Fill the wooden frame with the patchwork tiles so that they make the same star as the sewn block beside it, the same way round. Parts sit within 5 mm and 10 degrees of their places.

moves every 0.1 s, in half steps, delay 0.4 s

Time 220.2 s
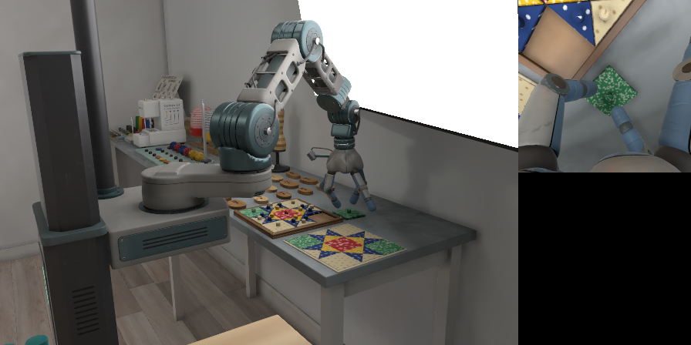C514 R561605568504600502591496541037t500472657i624500638m500528657r376500638e523492525

R500504500
hold
hold
Rt500505500m500496500
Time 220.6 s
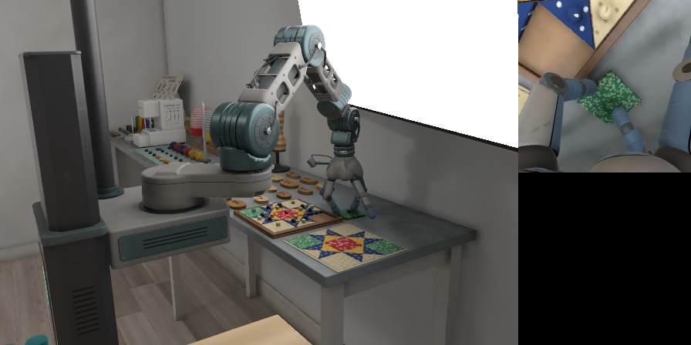C514 R561608568504600502591496541037t500472657i624500638m500528657r376500638e525494527

hold
Rt500505500m500496500
Rt500505500m500501500
Rt500505500m500501500
Rt500505500
Rt500506497i499500501m500488496r501500501
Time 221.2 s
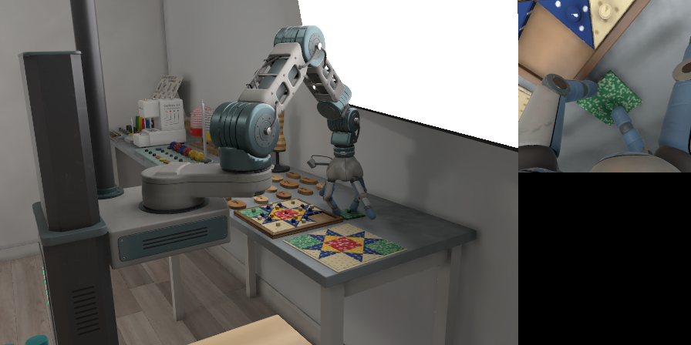C514 R561608568504600502591496541031t500476657i624500638m500526657r376500638e525494527

R500502500t500512493i496500503m500475489r504500504
Rt500517489i493500506m500467482r507500506
Rt500518489i493500506m500469483r507500506
Rt500520489i493500505r507500506
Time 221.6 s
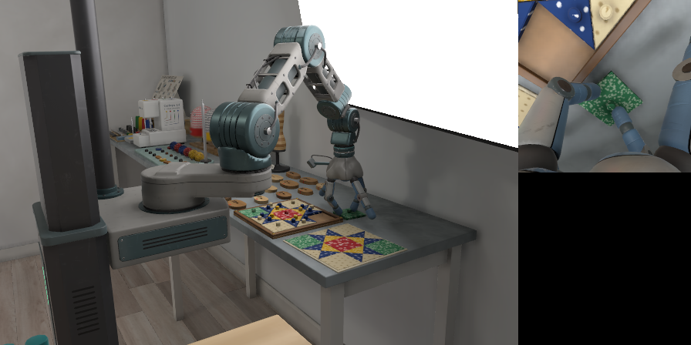C514 R561608568504600502591496541029t500480658i624500639m500528658r376500638e525494527

R500500500i493500505m500471485r507500505
R500494500i493500505r507500505
R500484500i493500505r506500504
R498472498i493500505r507500505
